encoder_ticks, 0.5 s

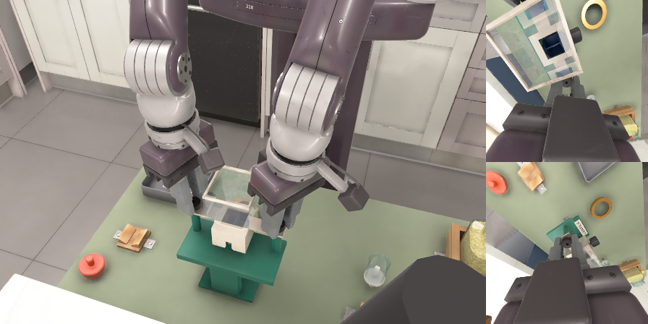R joints -12 44 24 80 11 31 116, 498 -74 142, 1 10 -99, -92 40 4, 20. L joints -14 40 34 70 11 35 -119, 499 59 140, -1 -11 -99, -84 55 -5, 20. Torso joints 676. Base. Camera 902 146 647, -69 -24 -69, -32 95 -1
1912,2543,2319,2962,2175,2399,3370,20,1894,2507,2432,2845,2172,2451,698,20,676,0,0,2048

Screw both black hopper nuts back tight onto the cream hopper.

1914,2559,2297,2971,2181,2407,3915,10,1894,2489,2462,2835,2168,2443,151,10,676,0,0,2048
